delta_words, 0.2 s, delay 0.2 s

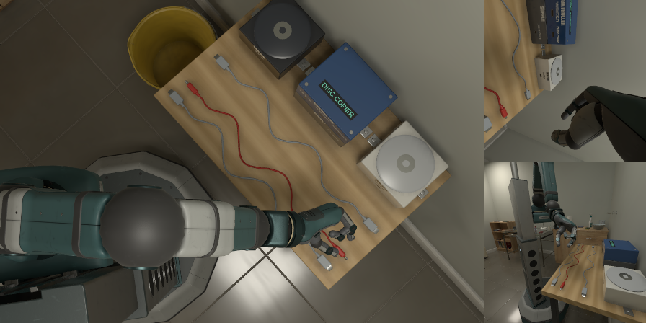R 199 1195 -44, 53 64 -56, 73 0 69, 15, tips 15 26 125, 15 68 126, 6 44 74. Base. Camera 1373, 1 100 10, 100 -1 0

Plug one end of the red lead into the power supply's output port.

R down 39 tipaway 0 open 1t500500500i500500500m500500500 B500500500
